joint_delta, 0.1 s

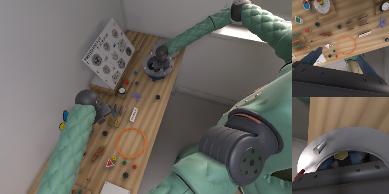R joints 76 32 -108 97 -106 66 -83, 729 -78 38, 0 0 -100, 45 89 0, 47. L joints 130 89 -138 132 85 -84 43, 514 475 317, 0 0 -100, 0 -100 0, 110. Torso joints 834. Base. Camera 126 475 1073, 42 -28 -86, -61 -79 -4

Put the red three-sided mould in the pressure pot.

R506502503507504507502500 L495509499501492501470460 B500500500
